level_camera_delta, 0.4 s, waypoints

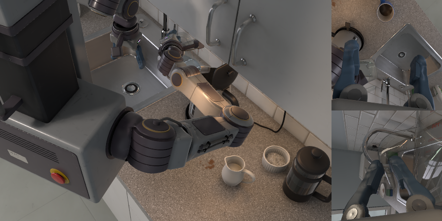R 33 792 995, 10 23 97, 53 81 -25, 9. L -100 714 798, 0 100 0, -90 0 44, 72. Base. Camera 1152, 0 76 65, 100 0 0

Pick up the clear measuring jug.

R507495498502500506491 L500500500 B500500500
